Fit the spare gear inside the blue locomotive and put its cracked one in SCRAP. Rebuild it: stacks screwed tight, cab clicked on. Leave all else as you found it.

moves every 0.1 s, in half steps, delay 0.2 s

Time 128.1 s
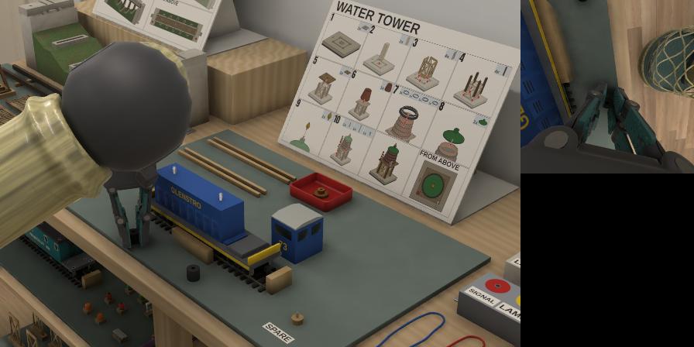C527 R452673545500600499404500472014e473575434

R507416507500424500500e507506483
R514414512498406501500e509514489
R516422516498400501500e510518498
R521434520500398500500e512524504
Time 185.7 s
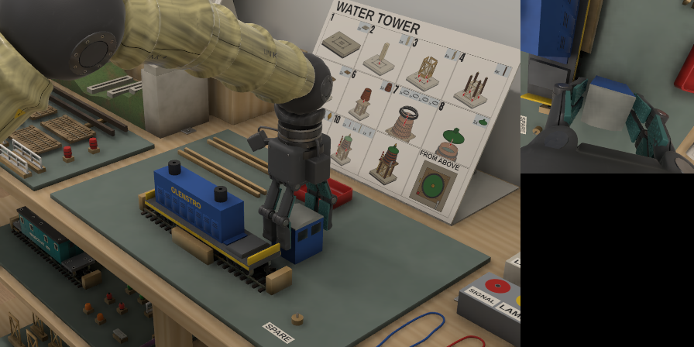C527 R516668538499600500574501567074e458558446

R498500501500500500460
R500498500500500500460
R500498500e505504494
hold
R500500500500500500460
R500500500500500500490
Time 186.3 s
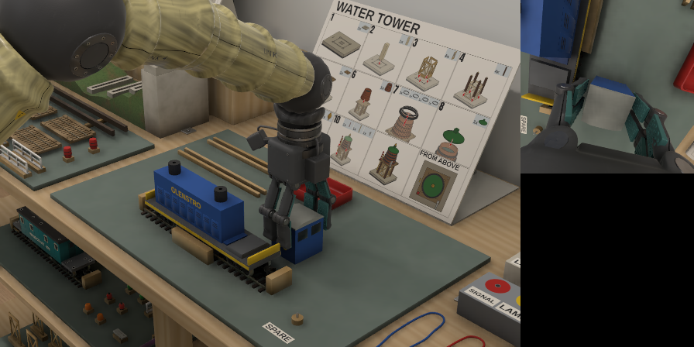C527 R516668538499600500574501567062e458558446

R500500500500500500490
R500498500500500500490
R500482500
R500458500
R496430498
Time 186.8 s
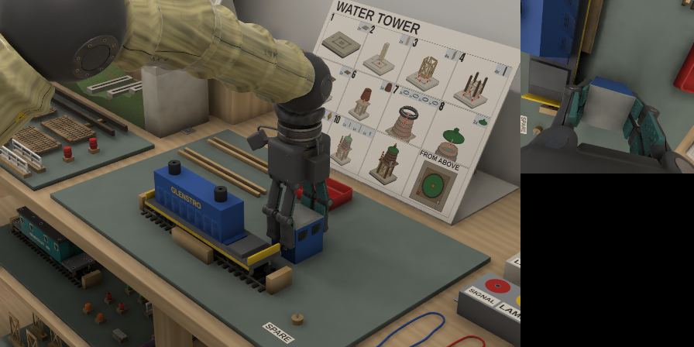C527 R516668538499600500574501567057e458558446

R488410494e474464477
R474406484e469456466
R459414472e462450456
R440438459e456446448
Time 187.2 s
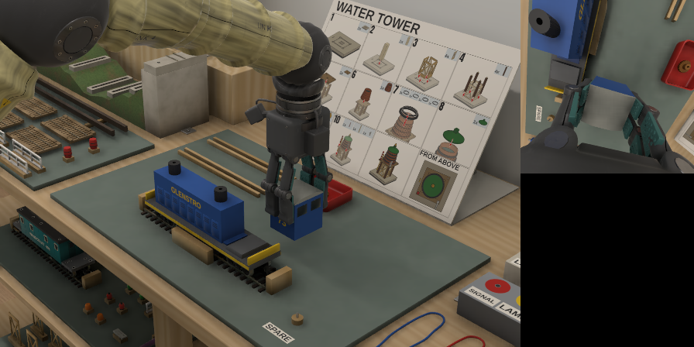C527 R515654537500600500574500567057e454552443

R430464451e457448445
R440494459e469464456
R458518471
R481544487
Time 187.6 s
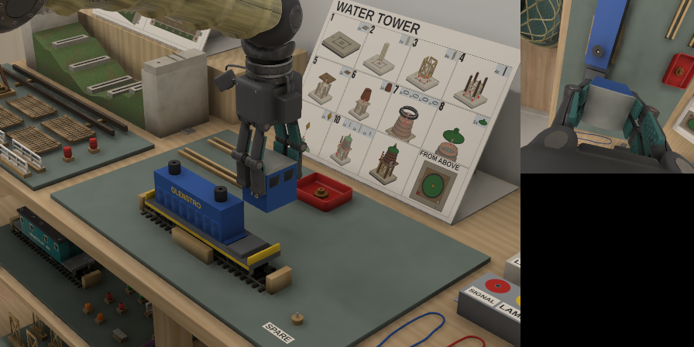C527 R503640529500600500574500567057e445541432

R494556495
R498550501
R498534501e513512505
R500516500
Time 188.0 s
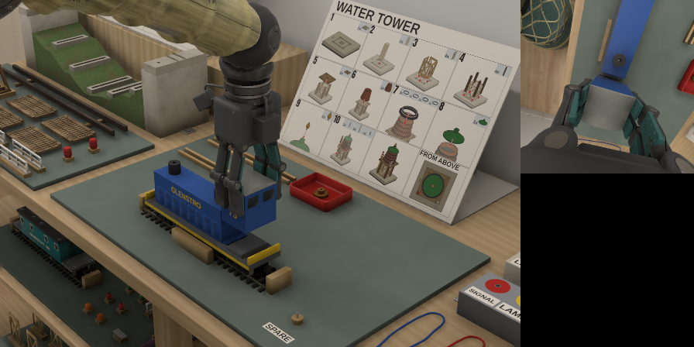C527 R498648525499600500574501567057e444540430

hold
hold
hold
R493512507
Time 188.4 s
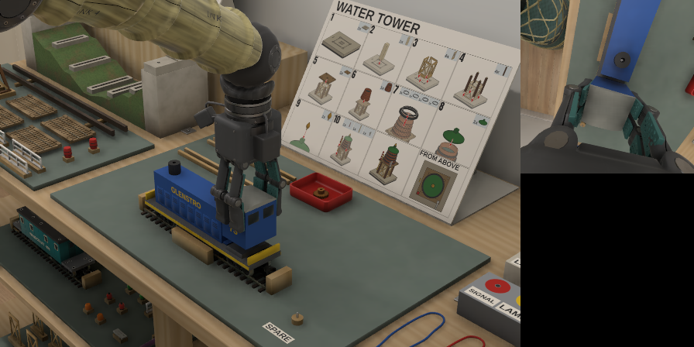C527 R498653525499600500574501567057e446541430

R489522512
R490522510
R497516502
R499510498
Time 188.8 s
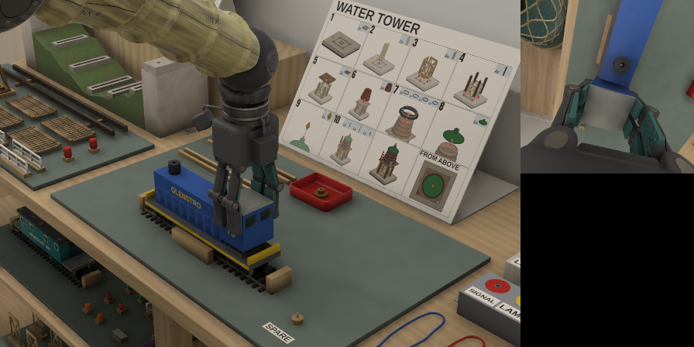C527 R497655526499600500574501567057e446542432

R500508500
R501508502
R500506500
hold
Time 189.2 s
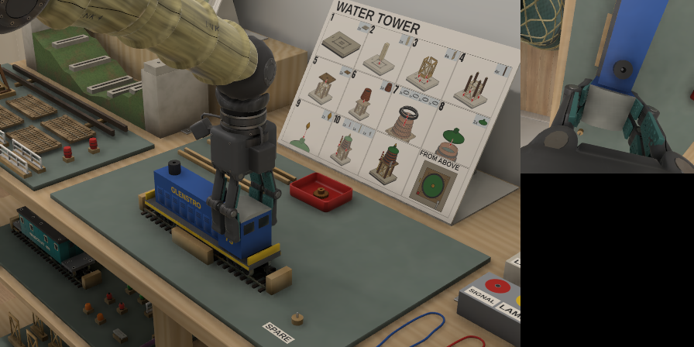C527 R496658527499600500574501567057e447542433

hold
R500512500
R500518500
R500522500
R500524500
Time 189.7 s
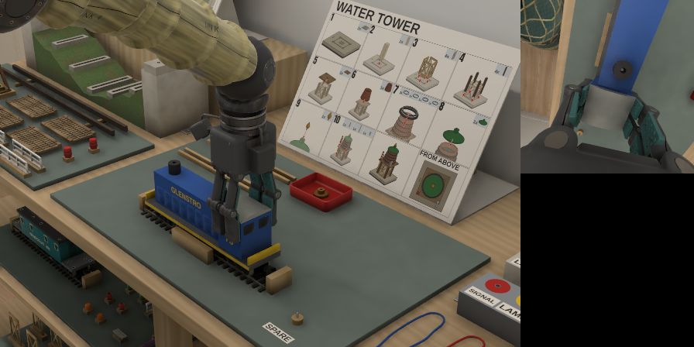C527 R496658527500600500574500567057e447542434

R500524500
hold
hold
R500518500
R500512500
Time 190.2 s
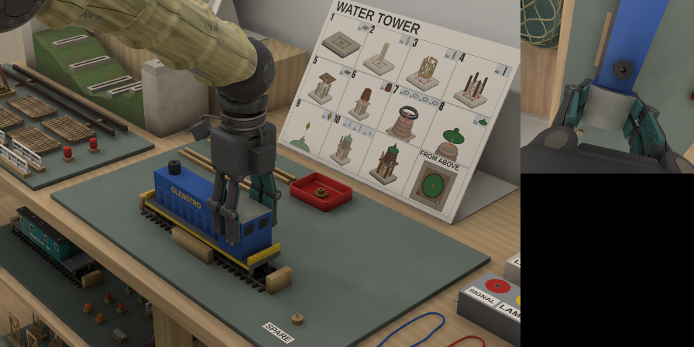C527 R496658527500600500574500567057e447543434

R500506500
R500500500e504502492
R500498500
R500496500
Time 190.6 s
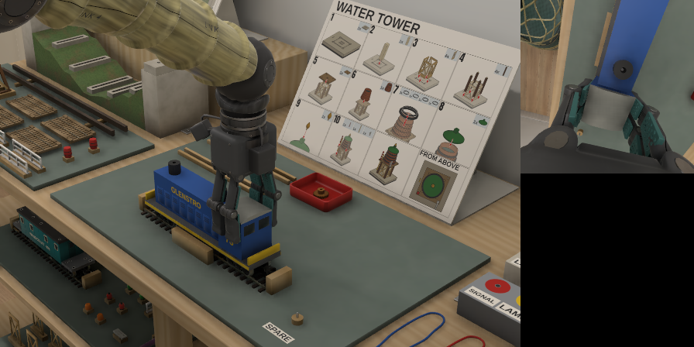C527 R496658527500600500574500567057e446542434

hold
hold
R500496500500500500517
hold
hold
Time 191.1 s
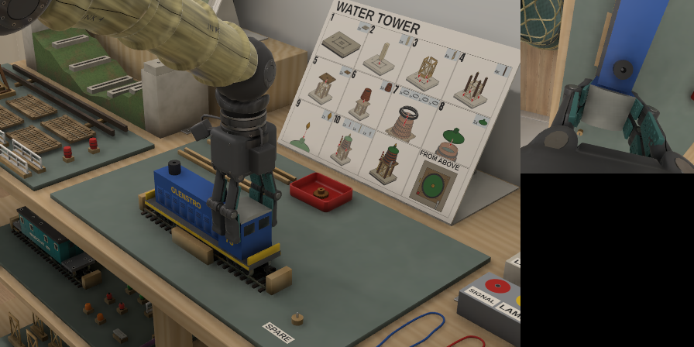C527 R496658527500600500574500567057e447543433

hold
R498490501
R498470501
R498454501
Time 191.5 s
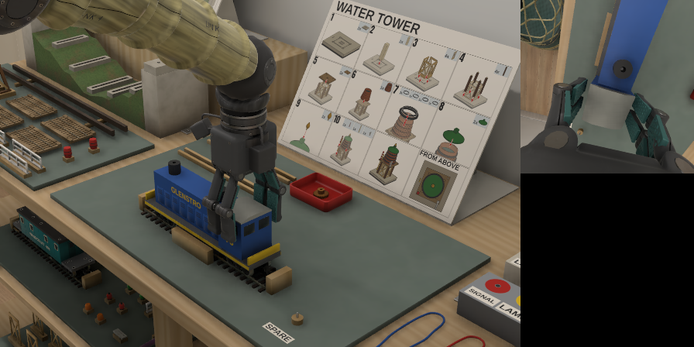C527 R496658526500600500574500567074e447543433

R498448501
R491444511e486486490
R476438529
R464436542
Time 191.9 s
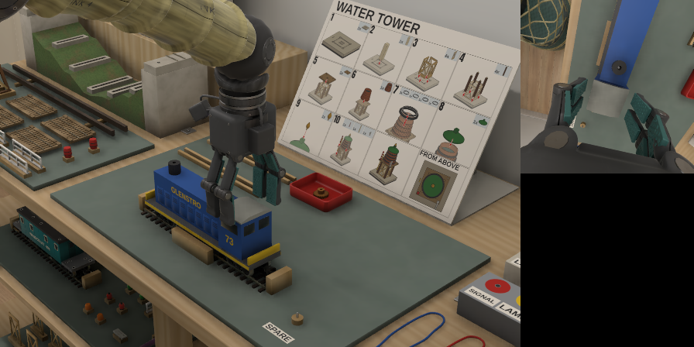C527 R496650527500600500574500567074e444540432

R453436552
R457448550e473486524
R467470537
R483488521
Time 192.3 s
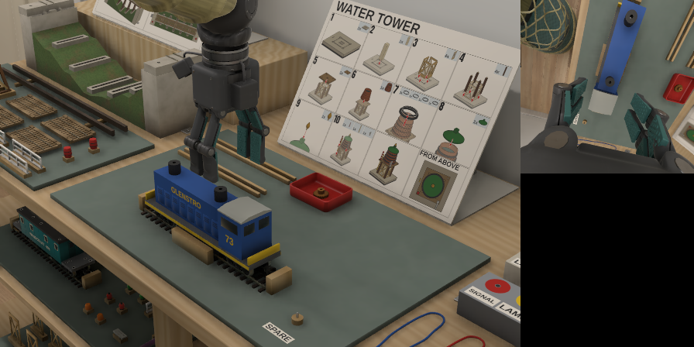C527 R489636535500600500574500567074e437535435

hold
R497498502
hold
hold
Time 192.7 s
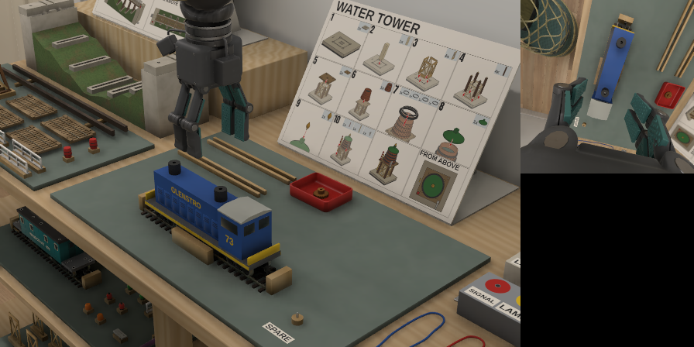C527 R484632540500600499574501567074e435534438

hold
hold
hold
hold
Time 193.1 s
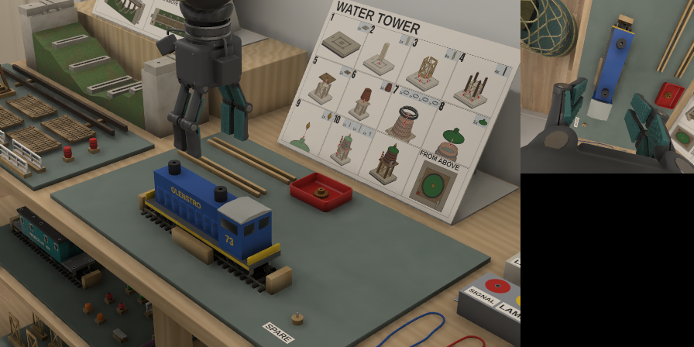C527 R484631540500600500574501567074e435534438

hold
hold
hold
hold
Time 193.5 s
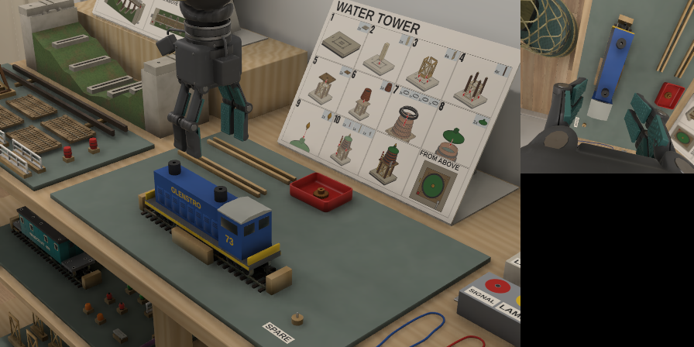C527 R484632540500600500574501567074e435534438

done
